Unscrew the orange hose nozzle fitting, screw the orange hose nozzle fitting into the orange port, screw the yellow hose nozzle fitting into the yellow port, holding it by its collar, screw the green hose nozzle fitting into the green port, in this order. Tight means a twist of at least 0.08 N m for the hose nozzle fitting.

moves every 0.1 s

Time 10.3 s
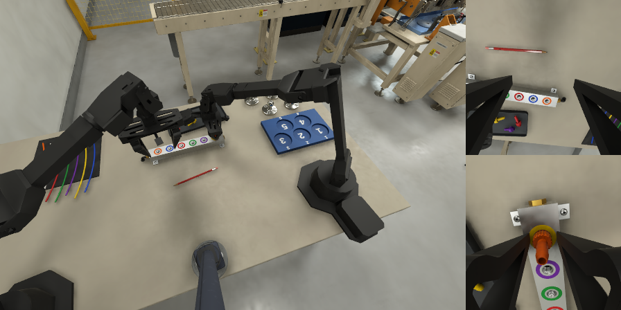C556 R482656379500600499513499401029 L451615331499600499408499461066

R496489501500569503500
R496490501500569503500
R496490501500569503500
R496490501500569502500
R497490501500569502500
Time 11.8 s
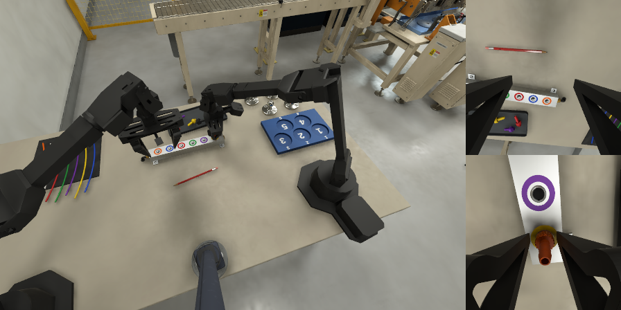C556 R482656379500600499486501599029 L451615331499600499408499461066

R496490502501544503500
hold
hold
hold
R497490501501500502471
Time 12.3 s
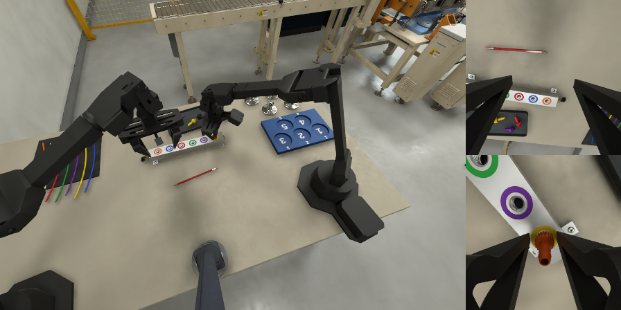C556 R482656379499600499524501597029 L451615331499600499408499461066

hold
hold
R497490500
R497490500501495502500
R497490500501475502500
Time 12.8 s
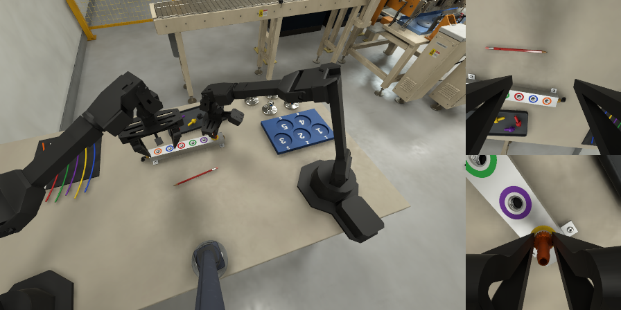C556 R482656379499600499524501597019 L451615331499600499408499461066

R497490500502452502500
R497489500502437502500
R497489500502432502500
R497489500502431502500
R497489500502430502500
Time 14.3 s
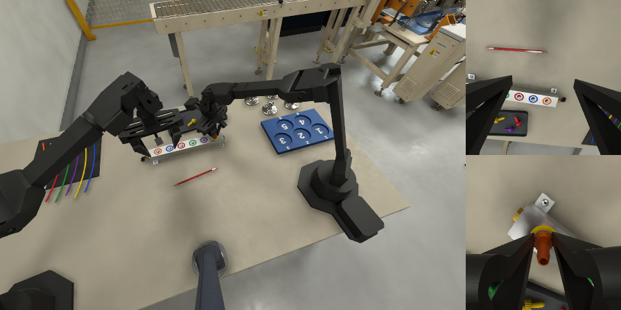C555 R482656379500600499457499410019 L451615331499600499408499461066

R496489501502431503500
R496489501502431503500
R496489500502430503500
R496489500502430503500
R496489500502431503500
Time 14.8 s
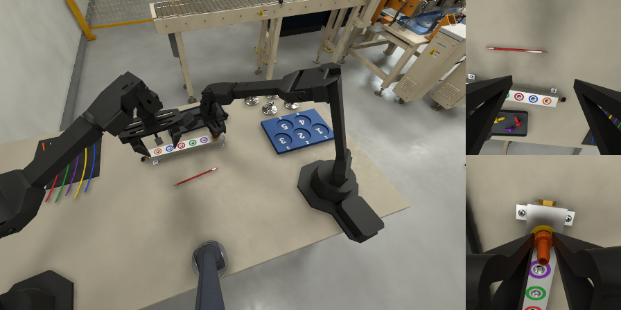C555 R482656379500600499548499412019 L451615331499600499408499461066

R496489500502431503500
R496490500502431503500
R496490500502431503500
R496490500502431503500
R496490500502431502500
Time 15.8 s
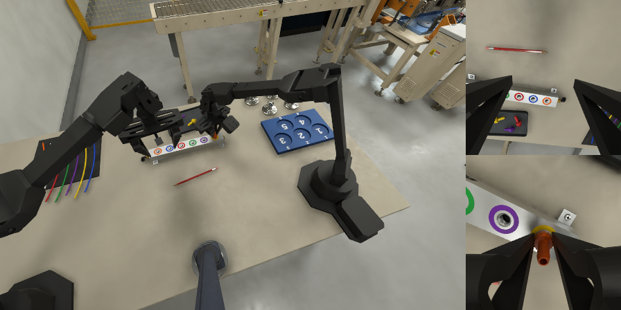C556 R482656379499600499565501576019 L451615331499600499408499461066

hold
hold
R497490500501499502510
hold
hold
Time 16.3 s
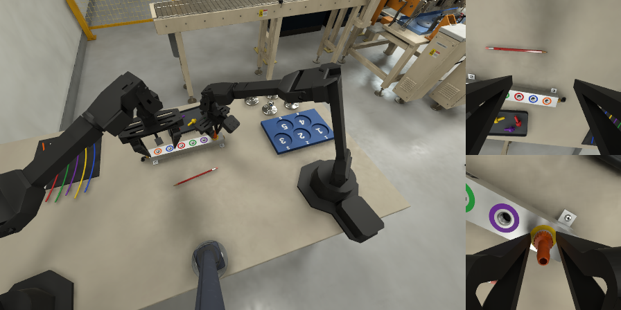C556 R482656379499600499564501577027 L451615331499600499408499461066

hold
R497490500501505502500
R497490500501525502500
R497490500500547502500
R497490501500562502500
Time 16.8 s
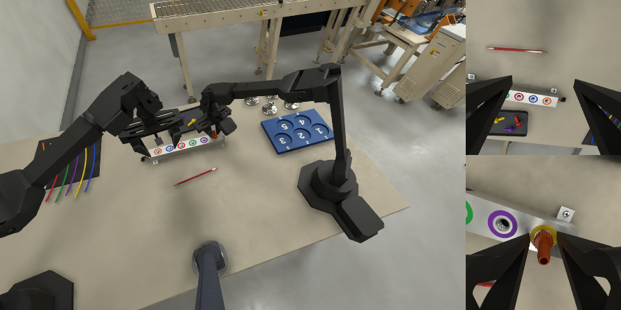C556 R482656379500600500581501559029 L451615331499600499408499461066

R497490501500567502500
R497490501500569502500
R497490501500569502500
R497490501500569502500
R496490501500569502500
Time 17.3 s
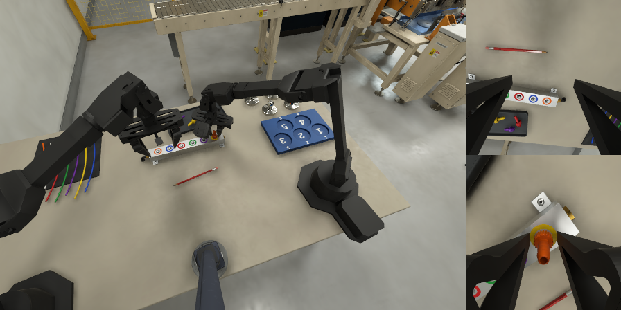C556 R482656379500600499592500461029 L451615331499600499408499461066

R496490501500569502500
R496490501500569502500
R496490501500569503500
R496490501500569503500
R496490501500569503500
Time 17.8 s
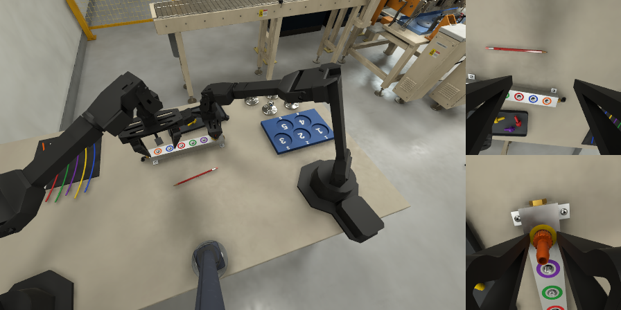C556 R482656379500600499512499401029 L451615331499600499408499461066

R496490501500569502500
R497490501500569502500
R497490501500569502500
R497490501500569502500
R497490501500569502500
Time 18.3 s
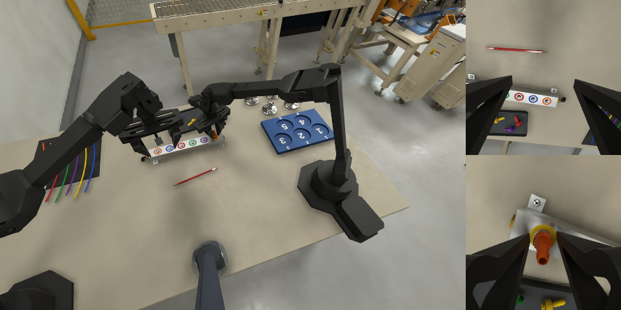C556 R482656379500600499420499439029 L451615331499600499408499461066

R496490501500569502500
R496490501500569502500
R496490501500569502500
R496489501500568503500
R496489501500568503500
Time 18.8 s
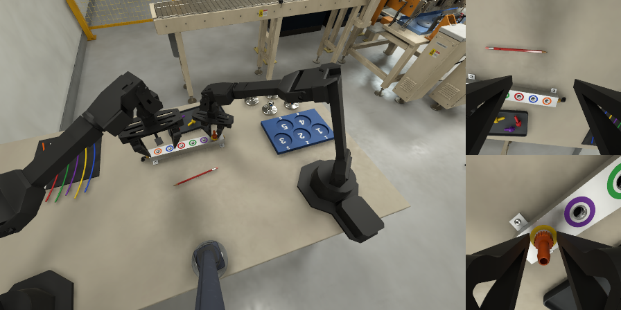C556 R482656379500600499408500538029 L451615331499600499408499461066

R496489501500569503500
R496489502500569502500
R496489502500569502500
R496489501500569502500
R496489502500564503500
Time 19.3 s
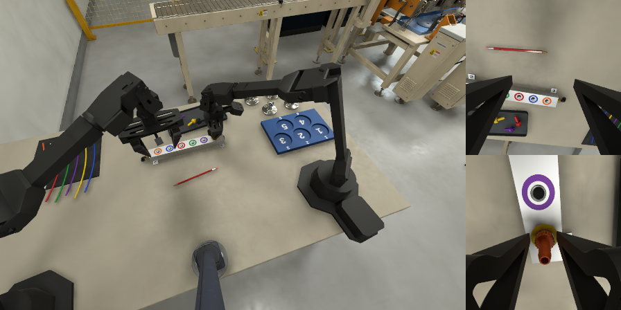C556 R482656379500600499486501599029 L451615331499600499408499461066

R496489502501544503500
hold
hold
R496489502501502503471
hold
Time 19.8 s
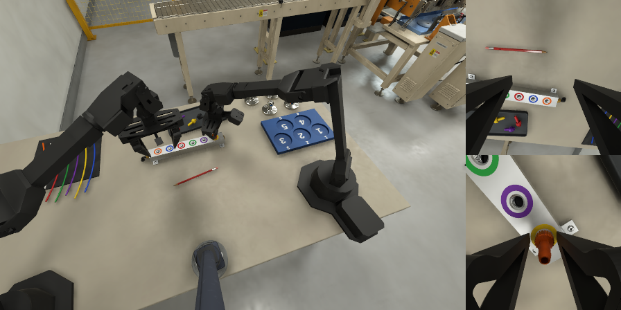C556 R482656379500600499524501597025 L451615331499600499408499461066

hold
hold
hold
R496489501502485503500
R496490501502463503500
R496490501502442503500
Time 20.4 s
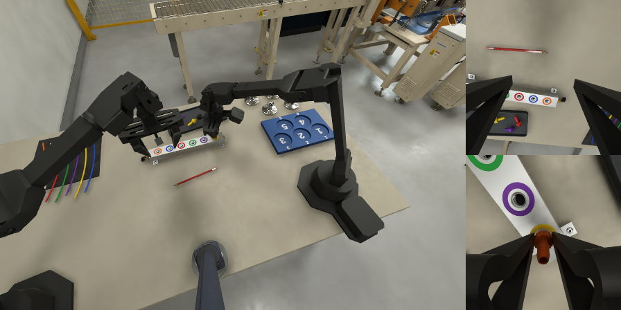C556 R482656379500600499509501600019 L451615331499600499408499461066

R496490501502433503500
R496490500502431503500
R496490500502431503500
R496490500502431503500
R496490500502431503500
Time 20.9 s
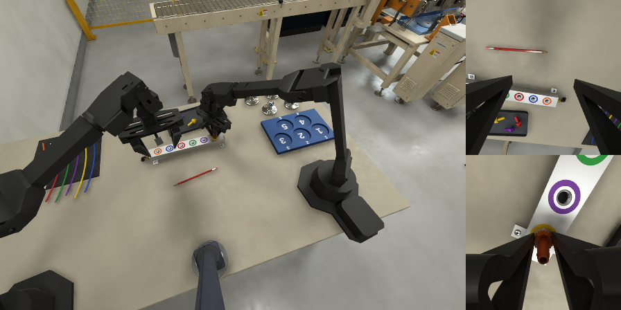C555 R482656379500600499420500560019 L451615331499600499408499461066

R496490500502431503500
R496490500502431503500
R496490500502431503500
R496490500502431502500
R497490500502431502500
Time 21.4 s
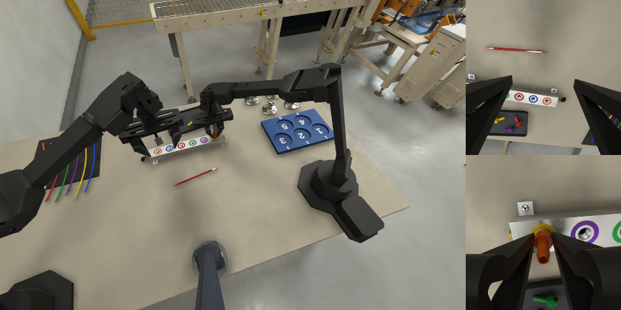C555 R482656379499600499408499461019 L451615331499600499408499461066

R497490500502431502500
R497490500502430502500
R497489500502430502500
R497489500502431502500
R497490500502431502500
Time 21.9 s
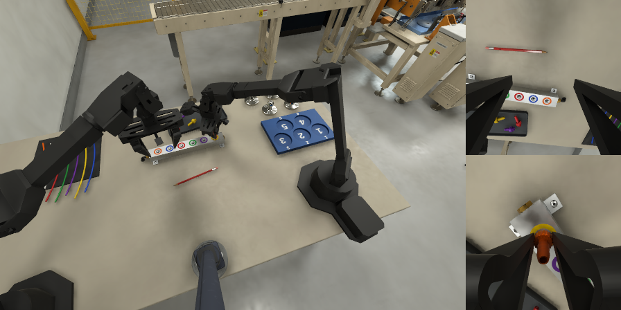C556 R482656379499600499487499401019 L451615331499600499408499461066

R497490501502431502500
R497490501502430502500
R497490501502430502500
R497490501502430502500
R497490501502431503500
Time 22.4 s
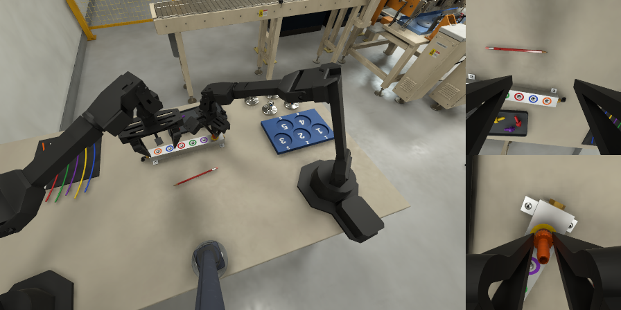C555 R482656379500600499580500439019 L451615331499600499408499461066

R497490501502431503500
R497490501502431503500
R497489501502431503500
R497489501502431503500
R497489501502431503500
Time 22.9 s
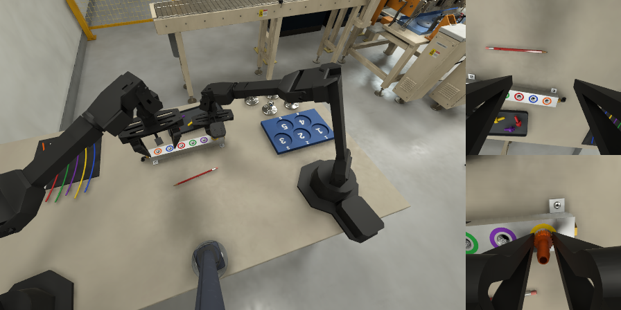C555 R482656379500600499593501538019 L451615331499600499408499461066

R497489501502445503500
R497489501502468503500
hold
hold
R497491501501501502500
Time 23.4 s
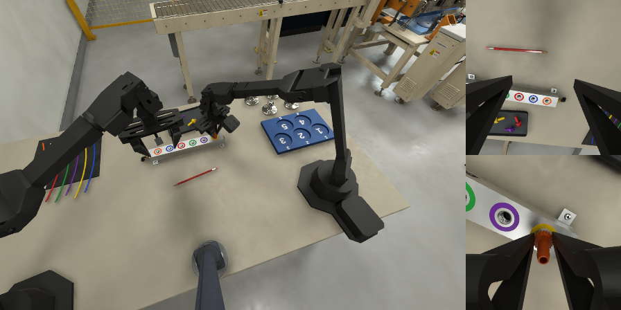C555 R482656379500600499564501576019 L451615331499600499408499461066

hold
hold
hold
R497492501501500502510
hold
hold
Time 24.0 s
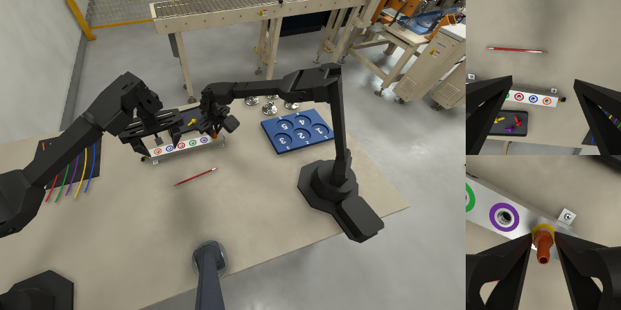C556 R482656379500600499565501576028 L451615331499600499408499461066

hold
R497491501501502502500
R496491501501519503500
R496490501501542503500
R496490501500560503500
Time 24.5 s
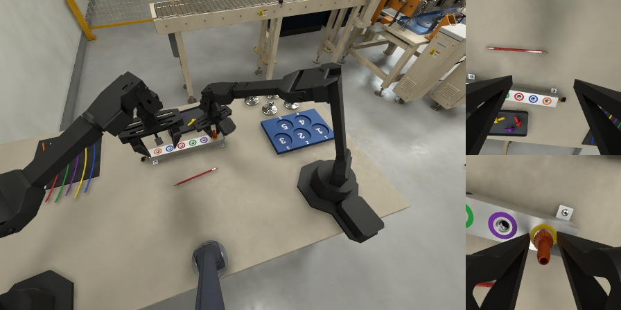C556 R482656379499600499584501554029 L451615331499600499408499461066

R497490501500567502500
R497490501500568502500
R497490501500569502500
R497490501500569502500
R497490501500569502500
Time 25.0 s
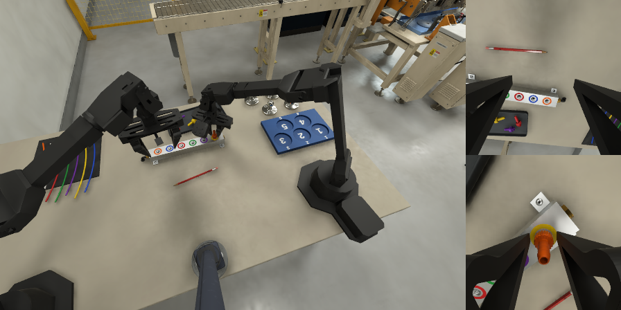C556 R482656379499600499589500455029 L451615331499600499408499461066

R497489501500569502500
R497489501500569502500
R497489501500569502500
R496489501500569502500
R496489501500569502500
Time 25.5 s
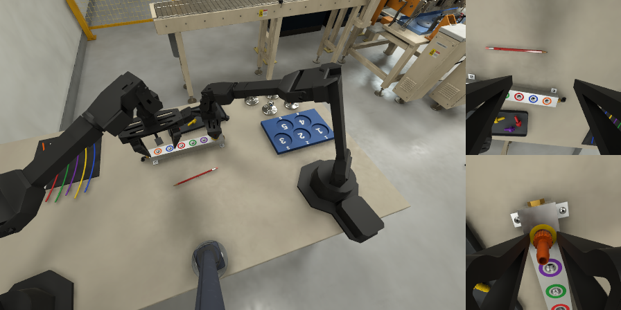C556 R482656379500600499506499400029 L451615331499600499408499461066

R496489501500569502500
R496489501500569503500
R495489501500569503500
R495489501500569503500
R496489502500569502500
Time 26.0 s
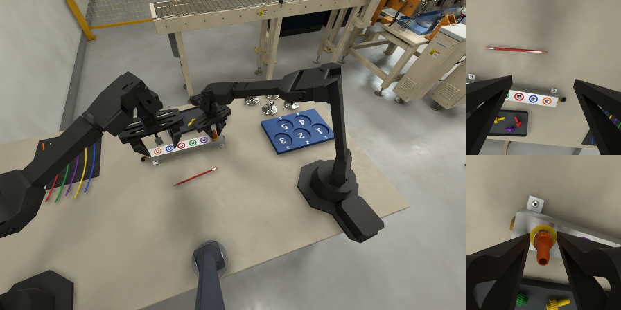C556 R482656379500600499417499444029 L451615331499600499408499461066

R496489502500569502500
R496489502500569502500
R495489502501569503500
R495489502501569503500
R495489502501569503500
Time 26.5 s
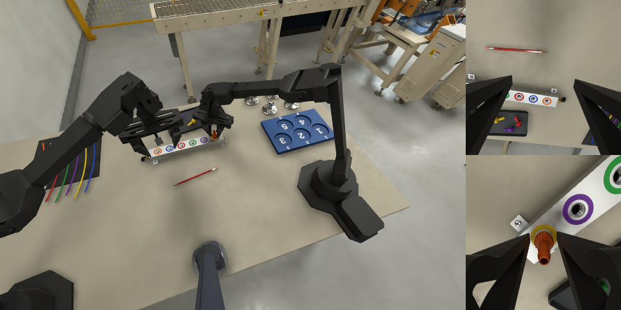C556 R482655379500600499410500544029 L451615331499600499408499461066

R496489501500569503500
R496489501500569502500
R496489501500569502500
R496489502500568502500
R496489502500566503500
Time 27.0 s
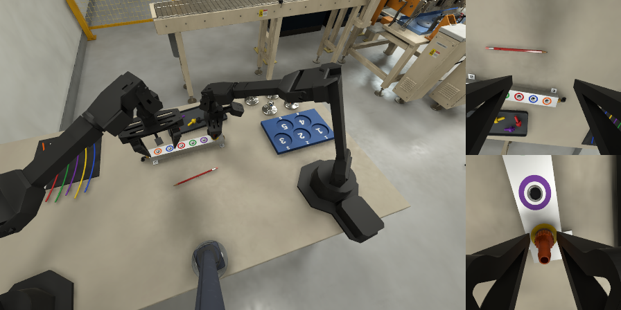C556 R482655379500600499492501600029 L451615331499600499408499461066

R496489502501548503500
R496489502501526503500
hold
hold
R496489502501501503471
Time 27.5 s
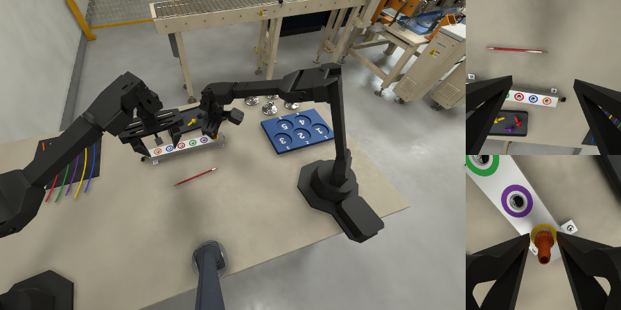C556 R482655379500600499524501597029 L451615331499600499408499461066

hold
hold
hold
R496489501502490503500
R496489501502468503500
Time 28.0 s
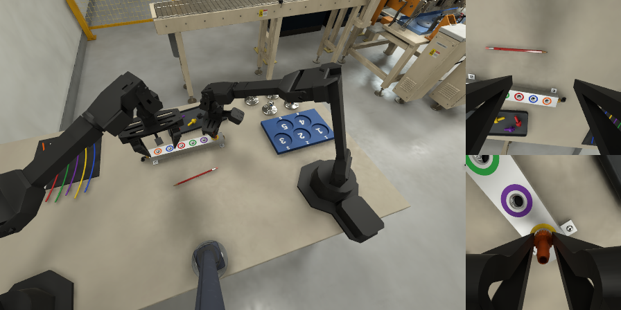C556 R482655379500600499519501598019 L451615331499600499408499461066

R496489501502446503500
R496489501503434503500
R496489501502432503500
R496489500502431503500
R496489500502430503500
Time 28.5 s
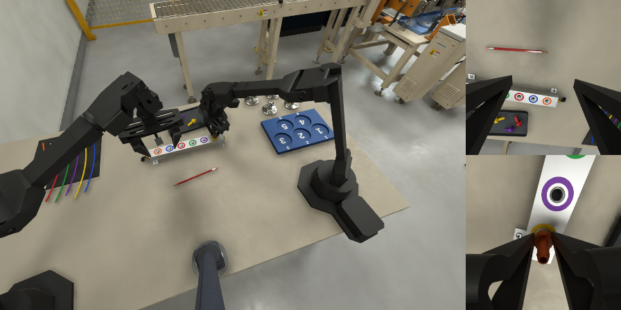C556 R482655379500600499430500571019 L451615331499600499408499461066

R496489500502430503500
R496489500502431503500
R496489500502431503500
R496489500502431503500
R497489500502430502500
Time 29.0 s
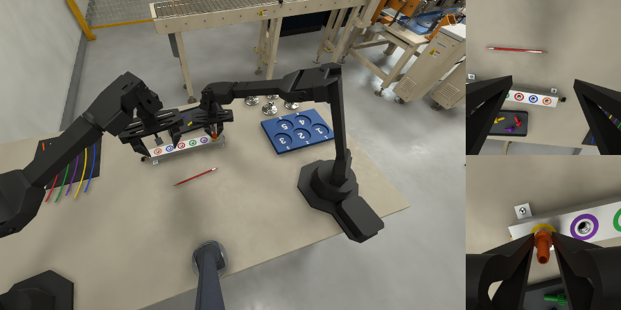C556 R482655379499600499401499485019 L451615331499600499408499461066

R497489500502430502500
R497489500502431502500
R497489500502431502500
R497489500502431502500
R497489500502430502500
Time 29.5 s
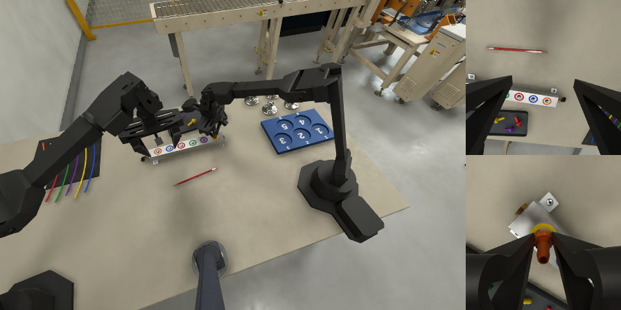C556 R482655379499600499473499404019 L451615331499600499408499461066

R497489500502431502500
R497489501502430502500
R497490501502431502500
R497490501502430502500
R497490501502431502500
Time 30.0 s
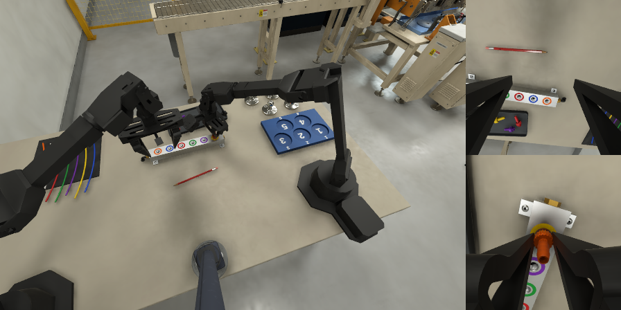C555 R482655379500600499570500428019 L451615331499600499408499461066

R497490501502431503500
R497490501502431503500
R497490501502431503500
R497489501502431503500
R497489501502431503500
